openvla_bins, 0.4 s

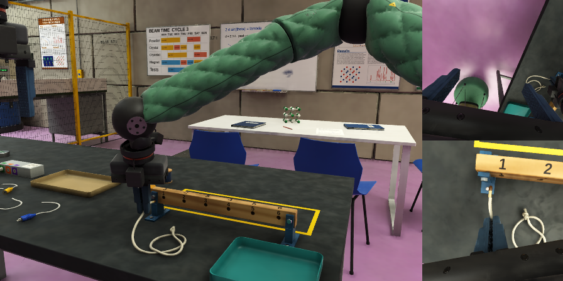R -149 148 773, 1 92 40, 100 3 -8, 3. L -301 -37 474, -1 98 19, 35 -18 92, 110. Camera 1202, 1 -98 -19

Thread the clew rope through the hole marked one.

136 128 125 131 121 126 0 127 128 129 128 128 128 255
